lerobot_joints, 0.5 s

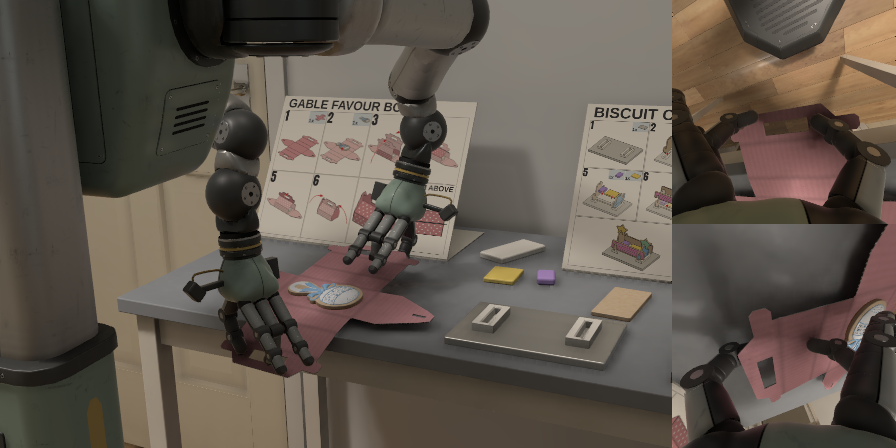R joints 86 14 -118 55 -67 32 -41, 581 -124 795, -27 19 -94, -96 6 28, 48, tips 0 -34 129, 23 97 134, 0 32 131, -23 98 133. L joints 81 2 -119 113 -59 -19 80, 287 -43 749, -4 -10 -99, 44 89 -11, 57, tips 0 38 136, 23 -103 129, 0 -36 137, -23 -100 132. Torso joints 728. Base. Camera -686 -665 1261, 86 43 -27, 44 -90 -4
{"right_j1.pos": 86.3, "right_j2.pos": 13.8, "right_j3.pos": -117.6, "right_j4.pos": 55.3, "right_j5.pos": -67.3, "right_j6.pos": 31.5, "right_j7.pos": -41.2, "right_grip.pos": 38, "right_thumb_x.pos": 0.0, "right_thumb_y.pos": -33.9, "right_thumb_z.pos": 128.8, "right_index_x.pos": 23.0, "right_index_y.pos": 97.1, "right_index_z.pos": 133.9, "right_middle_x.pos": 0.0, "right_middle_y.pos": 31.8, "right_middle_z.pos": 130.5, "right_ring_x.pos": -23.0, "right_ring_y.pos": 98.3, "right_ring_z.pos": 133.0, "left_j1.pos": 81.3, "left_j2.pos": 1.7, "left_j3.pos": -119.4, "left_j4.pos": 112.6, "left_j5.pos": -59.0, "left_j6.pos": -18.6, "left_j7.pos": 80.3, "left_grip.pos": 45, "left_thumb_x.pos": 0.0, "left_thumb_y.pos": 38.4, "left_thumb_z.pos": 135.5, "left_index_x.pos": 23.0, "left_index_y.pos": -102.6, "left_index_z.pos": 128.9, "left_middle_x.pos": 0.0, "left_middle_y.pos": -36.3, "left_middle_z.pos": 137.3, "left_ring_x.pos": -23.0, "left_ring_y.pos": -99.7, "left_ring_z.pos": 131.8, "t1.pos": 728.2, "forward.pos": 0.0, "left.pos": 0.0, "turn_left.pos": 0.0}

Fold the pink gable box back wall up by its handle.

{"right_j1.pos": 85.7, "right_j2.pos": 14.4, "right_j3.pos": -117.2, "right_j4.pos": 56.1, "right_j5.pos": -66.1, "right_j6.pos": 30.0, "right_j7.pos": -40.8, "right_grip.pos": 38, "right_thumb_x.pos": 0.0, "right_thumb_y.pos": -33.6, "right_thumb_z.pos": 128.7, "right_index_x.pos": 23.0, "right_index_y.pos": 103.2, "right_index_z.pos": 129.3, "right_middle_x.pos": 0.0, "right_middle_y.pos": 31.8, "right_middle_z.pos": 130.6, "right_ring_x.pos": -23.0, "right_ring_y.pos": 102.7, "right_ring_z.pos": 128.6, "left_j1.pos": 91.5, "left_j2.pos": 5.1, "left_j3.pos": -117.7, "left_j4.pos": 117.1, "left_j5.pos": -58.7, "left_j6.pos": -11.1, "left_j7.pos": 57.2, "left_grip.pos": 37, "left_thumb_x.pos": 0.0, "left_thumb_y.pos": 32.9, "left_thumb_z.pos": 128.4, "left_index_x.pos": 23.0, "left_index_y.pos": -102.8, "left_index_z.pos": 128.7, "left_middle_x.pos": 0.0, "left_middle_y.pos": -30.1, "left_middle_z.pos": 130.3, "left_ring_x.pos": -23.0, "left_ring_y.pos": -103.3, "left_ring_z.pos": 128.3, "t1.pos": 725.8, "forward.pos": 0.1, "left.pos": 0.1, "turn_left.pos": 0.0}
